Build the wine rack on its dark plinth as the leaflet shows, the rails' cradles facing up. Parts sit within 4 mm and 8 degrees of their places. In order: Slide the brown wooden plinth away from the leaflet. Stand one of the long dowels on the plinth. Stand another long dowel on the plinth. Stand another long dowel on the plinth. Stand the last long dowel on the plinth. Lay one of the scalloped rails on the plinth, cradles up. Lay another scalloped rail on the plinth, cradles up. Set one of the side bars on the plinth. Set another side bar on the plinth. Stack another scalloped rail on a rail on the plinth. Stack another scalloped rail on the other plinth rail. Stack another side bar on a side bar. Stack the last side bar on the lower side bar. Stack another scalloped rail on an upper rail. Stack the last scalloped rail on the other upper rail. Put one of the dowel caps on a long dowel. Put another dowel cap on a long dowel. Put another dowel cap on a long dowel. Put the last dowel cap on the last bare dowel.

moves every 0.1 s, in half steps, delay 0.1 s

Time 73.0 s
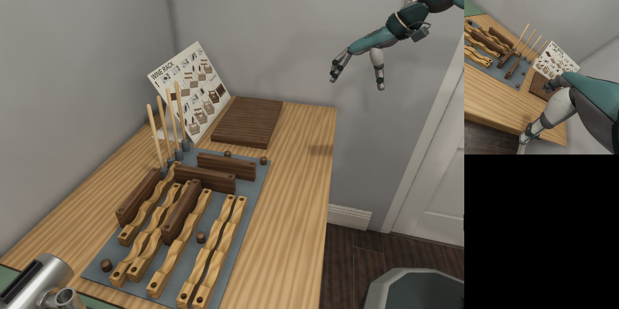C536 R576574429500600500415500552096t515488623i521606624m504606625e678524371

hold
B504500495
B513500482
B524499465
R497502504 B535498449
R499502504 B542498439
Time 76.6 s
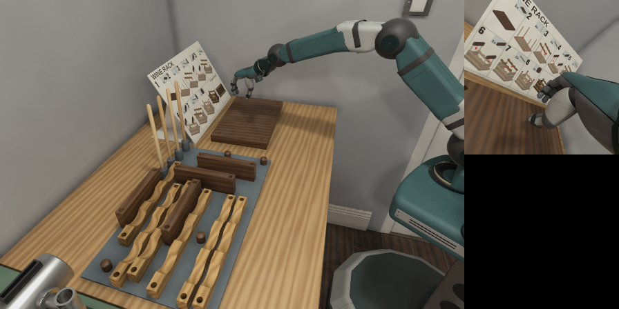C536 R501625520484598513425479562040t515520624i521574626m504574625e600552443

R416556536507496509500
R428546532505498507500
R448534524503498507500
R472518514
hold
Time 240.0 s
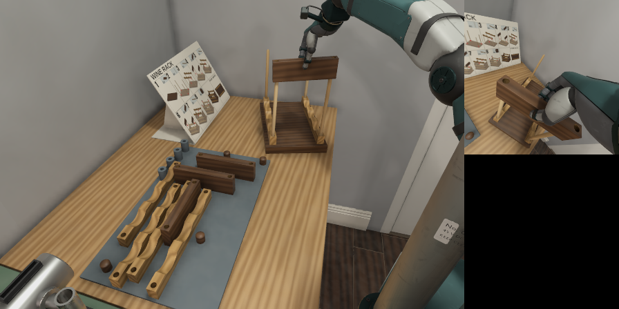C536 R550575469480598495499505600019t516528624i521562625m504562625e589543360

R501500496506500501500
R501502496506500501500
R501502496506500501500t500523493
R503502494506500501500
R503502494506500503500
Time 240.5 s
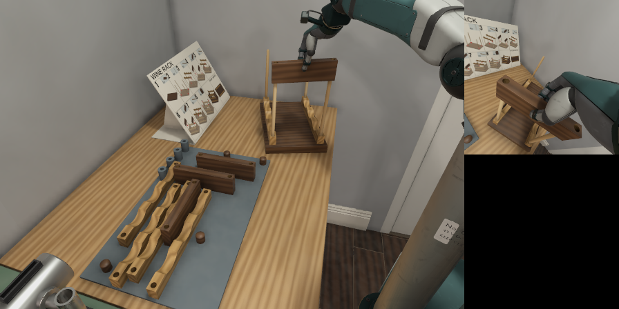C536 R550577469479598500499500600019t516528624i521562625m504562625e590538356

hold
hold
R500498500500500500500
hold
R502502500
R502516502496500499500
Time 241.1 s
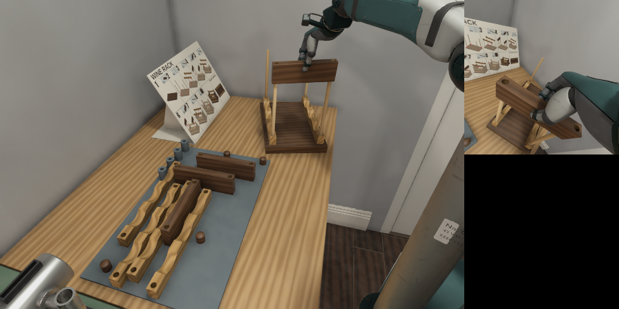C536 R550577468478598502499497600019t515528625i521561625m504562625e591536353

R501530506490502498500
R501538508488502498500
R501542506490502498500
R502550502
R502560500498502500500
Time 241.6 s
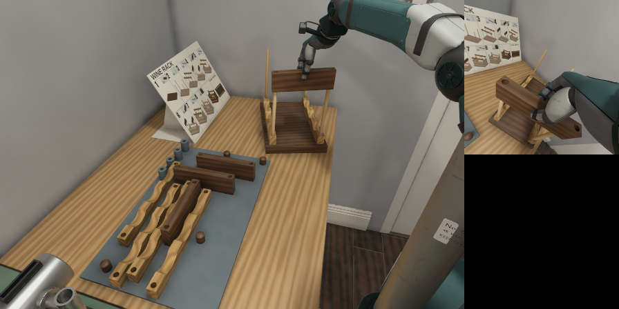C536 R550585469479598495500505600019t515528625i521561625m504562625e590541358

R500568500
R500572500500500500500
R500576500
R502574498
R502574498
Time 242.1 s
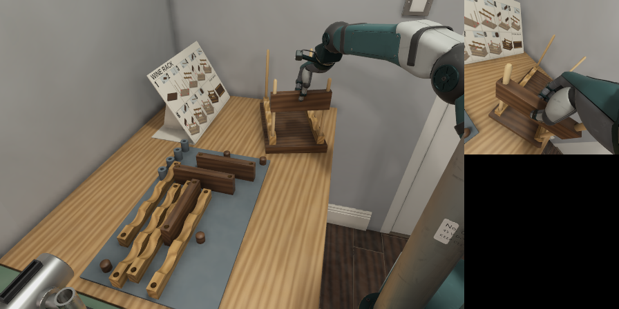C536 R550606470479598494501506600019t515528625i521561625m504562625e589543359

R500572500
R500568500
R500558500
R502544498t502524492i499488496
R502528498
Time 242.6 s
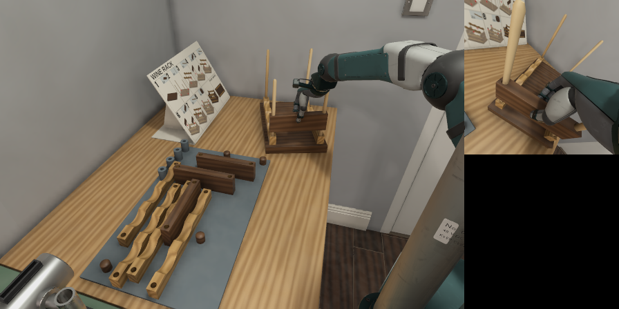C536 R550623470479598494501506600019t515528625i521561625m504562625e588547362

R502512498
R500504498
hold
hold
hold
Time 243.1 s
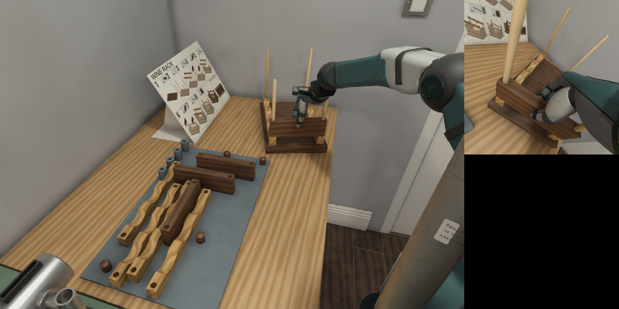C536 R551627469479598494501506600019t515528625i521562625m504562625e588548363

Rt501512497i500494498m500495498
Rt501500500i500499500m500499500
Rt500498500i500502500m500502500
Rt500496500i500504500m500504500
Rt500493500i500509500m500509500
Ri500509500m500509500
Rt500497499i500506500m500506500
Ri500502500m500502500
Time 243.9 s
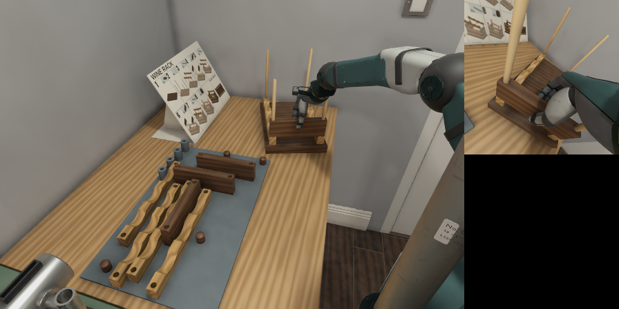C536 R550627469479598494501506600037t515520625i521571625m504572625e588548363

hold
Rt500501500
R500488500
R500470500
R500448500
R500428500
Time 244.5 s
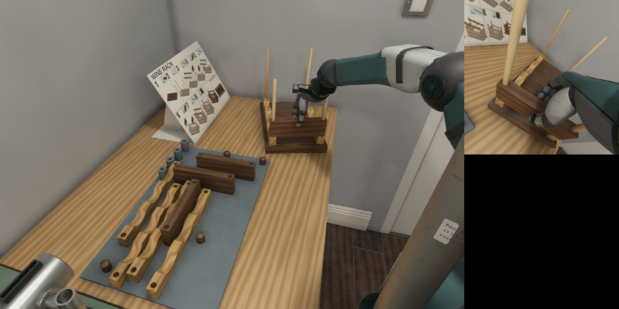C536 R550623469479598494501506600037t515521624i521572625m504573625e589546361

R500416500
R500406500
R500400500
R500398500
R500400500
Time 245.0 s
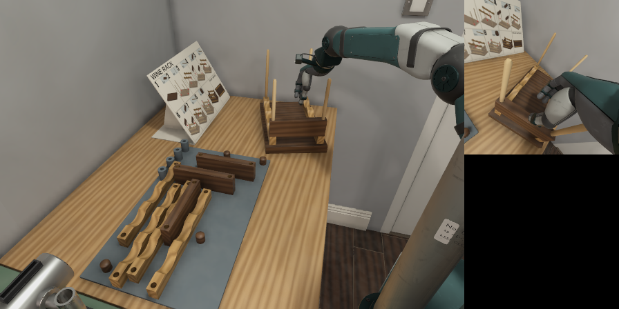C536 R550599470479598495501506600036t515521624i521572625m504573625e589542358

R500402500
R500412498
R500430498
R500454500
hold
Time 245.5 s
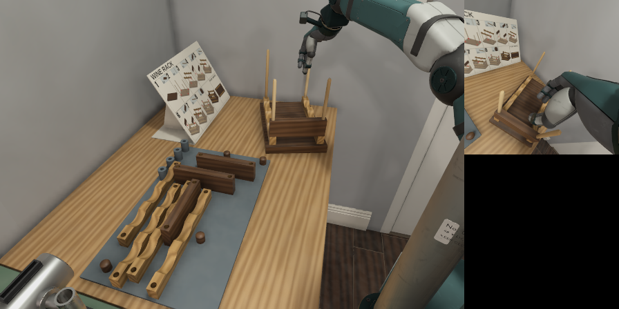C536 R551577469479598495501506600036t515521624i521572625m504573625e589544360

R500496500
hold
hold
B502500502
B506500508
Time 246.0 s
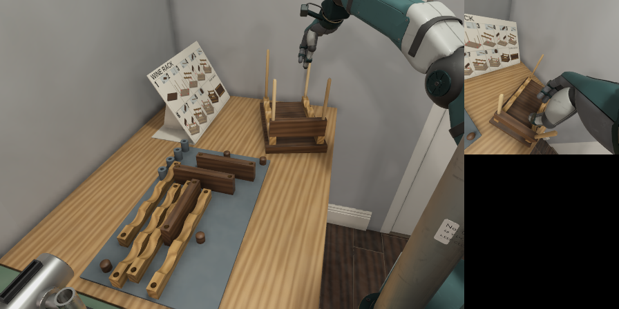C536 R551574469479598494501506600036t515521624i521572625m504573625e589545361

B513500518
B521501528
R498502502 B528501536
B534501542
R500500500 B540502550
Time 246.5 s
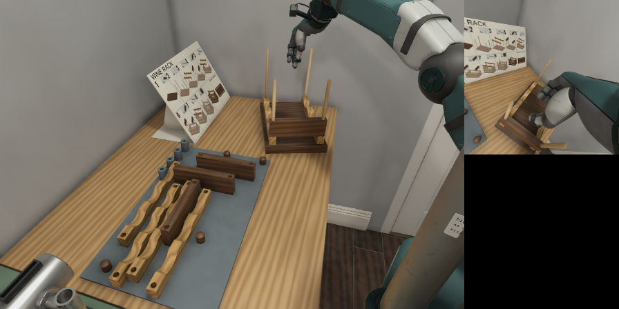C536 R541575471480598493492506600036t515521624i521572625m504573625e588545366

B546502560
R498500500 B550503565
B554503571
B558504574
R500500500 B560504578
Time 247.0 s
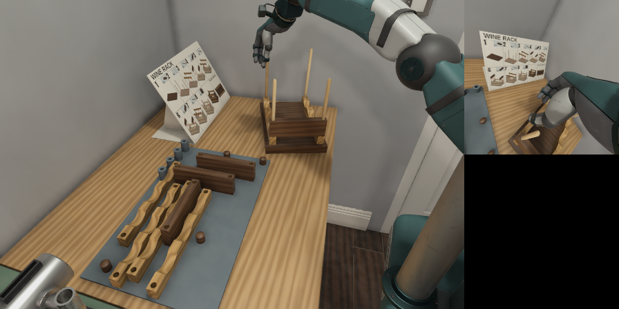C536 R512574473482598488467506594036t515521624i521572625m504573625e583545386

B562505580
R498500498 B562505581
B562505579
B561504577
B560504576
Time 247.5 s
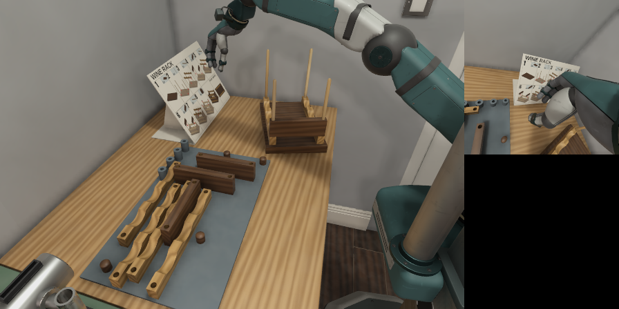C536 R480575467486598483443506582036t515521624i521572625m504573625e575545401

B557504574
B553504570
B549504563
B544503556
B539503549
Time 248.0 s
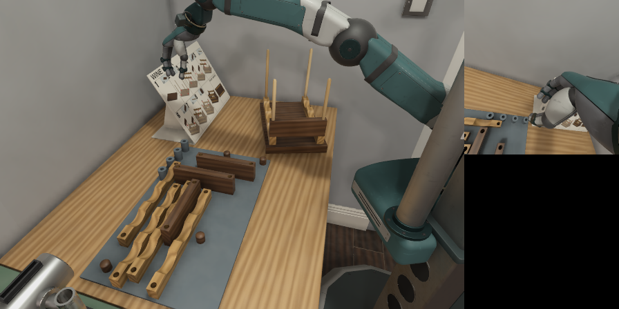C536 R453575453491598480423506563036t515521624i521572625m504573625e561545415

R502498500 B533502542
R500498500 B526502532
R502500502 B519501523
B513501515
R502498502
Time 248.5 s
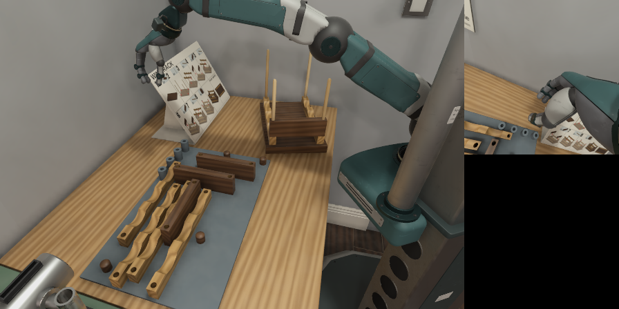C536 R439575443494598479414506551036t515521624i521572625m504573625e552545421

hold
hold
R500500498
hold
hold
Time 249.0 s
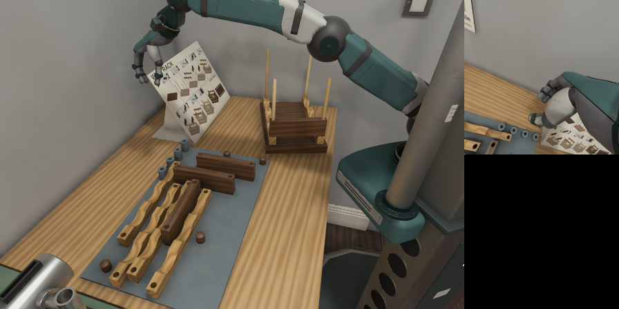C536 R439575443495598479414506550036t515521624i521572625m504573625e552545422

hold
hold
hold
R507518481500498502500t500496500i500504500m500504500
R516538460499498504500
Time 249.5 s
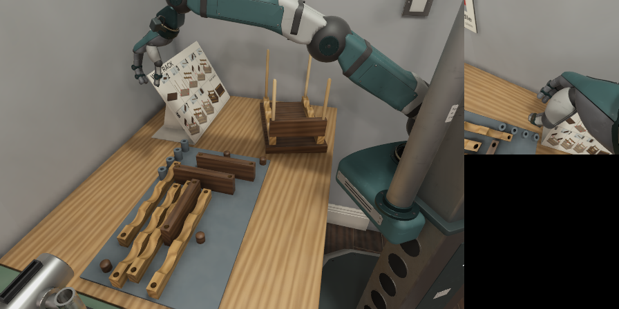C536 R439575442494598479414506550037t515521624i521572625m504573625e553543421

R525550441499496508500
R528560433499496508500
R529566432497494508500
R529566428497494508500
R529566428497494508500
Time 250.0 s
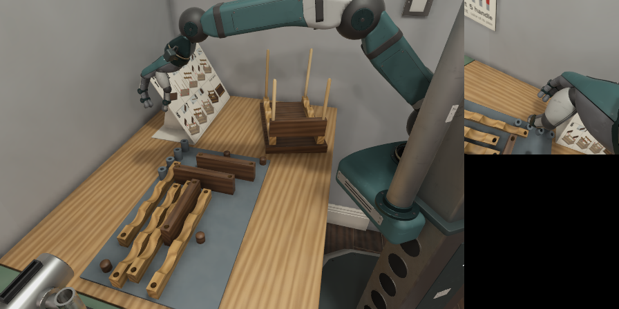C536 R444589427489597478412501547044t515518624i521576625m504576625e564530414

R529566428497494508500
R527566429497494508500
R527566429497492508500
R527566427497492506500
R529566428495492505500
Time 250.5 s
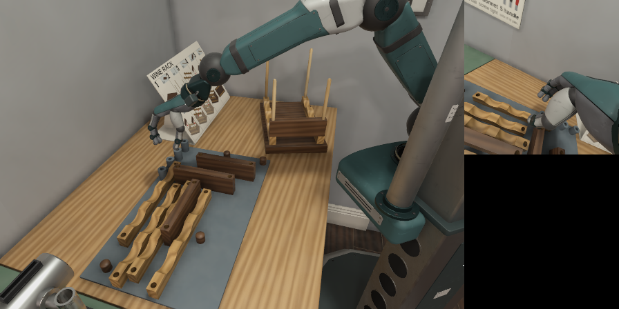C536 R452607408483595474409495541044t515518624i521576625m504577625e570525408

R529566428495494507500
R527562429495492507500
R521552441495494505500
R517538456497496504500
R510520475498496502500
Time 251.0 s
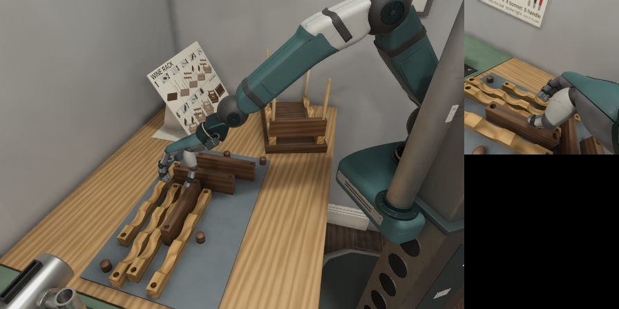C536 R459624390480593469407491535044t515518624i521576625m504577625e568526403

hold
R500502498500500500500
R500500498
hold
hold
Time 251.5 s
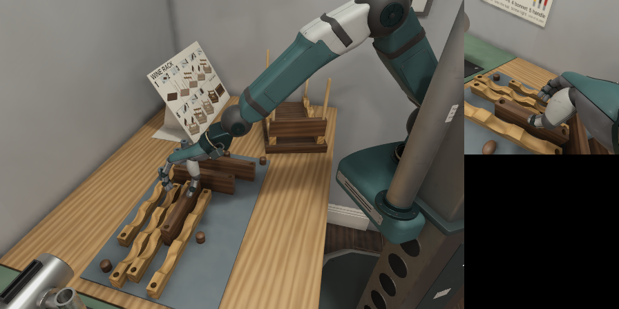C536 R460626387479593468406491534044t515518624i521576625m504577625e568527402

R500522500
R500544500
R500550500
R502546500
R502542500
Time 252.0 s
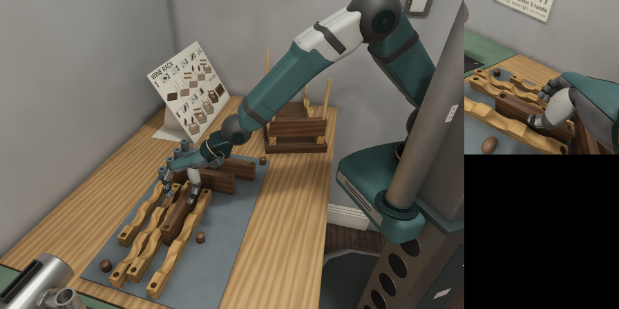C536 R460634387480593468406491534044t515518624i521576625m504577625e564530401

R500538500
R500522500
hold
hold
R500500502t500506500i500496500m500496500
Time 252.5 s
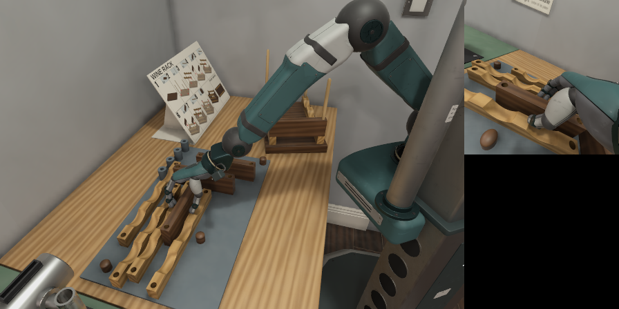C536 R460641387479593468406491534044t515518624i521576625m504577625e560533401

hold
Ri500496500m500496500
Rt500504500i500496500m500496500
Rt500503500i500496500m500496500
Rt500503500i500496500m500496500
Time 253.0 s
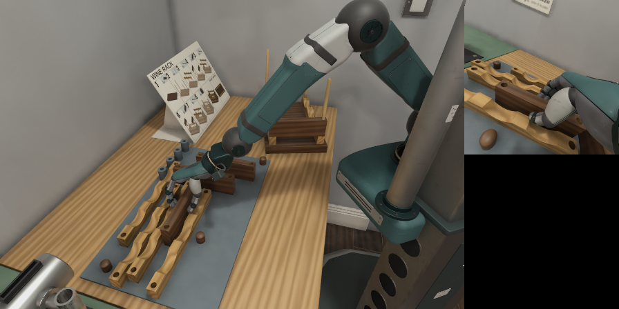C536 R460641387479593468406491534033t515524624i521571625m504572625e560533401

Rt500503500i500496500m500496500
Rt500503500i500496500m500496500
Rt500504500i500496500m500496500
Rt500504500i500496500m500496500
Rt500499500i500501500m500501500
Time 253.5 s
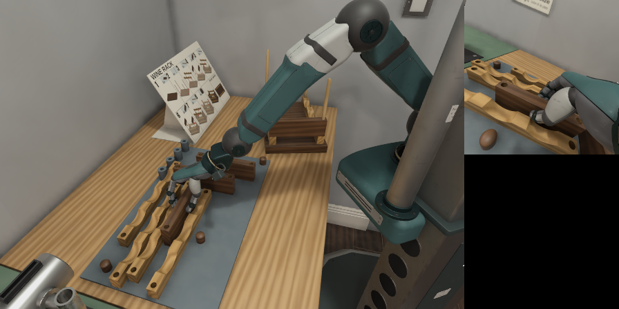C536 R460641387479593468406491534022t515528624i521565625m504565625e560533401

Rt500508498i500496499m500498499
Rt501517495i500490497m500495498
Rt502523492i499486495m500492497
hold
Ri499486495m501492497
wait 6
R498472502
R493446503
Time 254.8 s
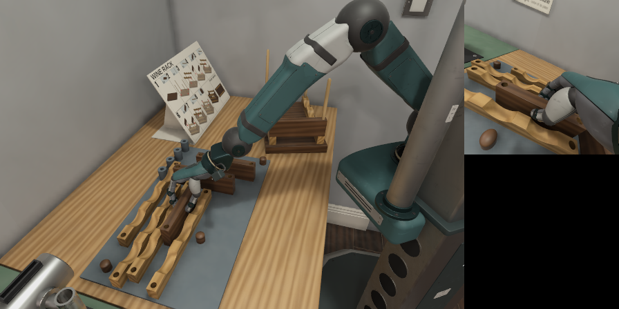C536 R460641387480593468406491534019t515531624i520564625m505564625e561532401

R493430503
R493428503
R493428503
R496428501498502500500
R498432502498502498500
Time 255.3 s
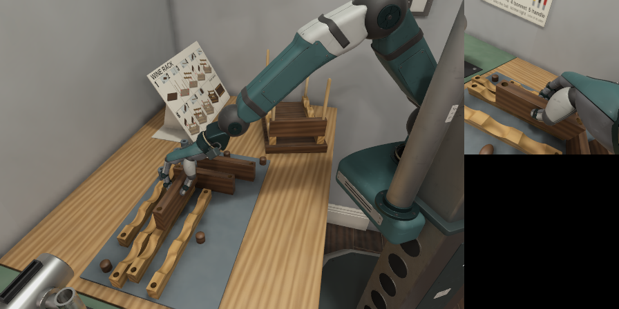C536 R458624388479593469407491534019t515531624i520564625m505564625e568527402

R500440502
R500464500
R500488500
hold
R500498500
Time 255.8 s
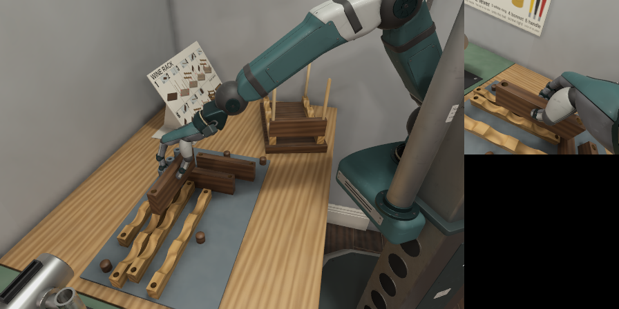C536 R458613388480593468407492535019t515531624i520564625m505564625e573523402

R501496504
R502488525500504500500
R504476551500510500500
R507466576500514500500
R509462588500514500500
